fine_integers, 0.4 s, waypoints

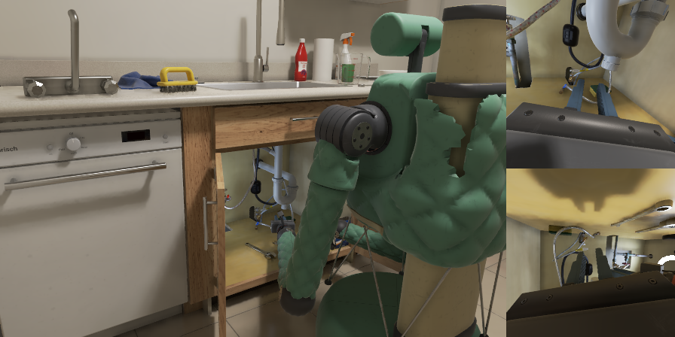R 639 -126 93, 91 18 -38, -29 92 -27, 20. L 735 -26 151, 90 -44 3, -44 -90 -1, 24. Base. Camera -661 986 906, 82 -50 -28, -52 -86 1
63939,-12596,9315,-4749,19048,-706,2001,73511,-2550,15125,19398,-4626,20004,2436,0,0,0

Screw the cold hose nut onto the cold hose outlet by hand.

63915,-12592,9323,-4724,19047,-732,2001,74625,-2641,13125,19806,-7806,18435,2436,5,9,5
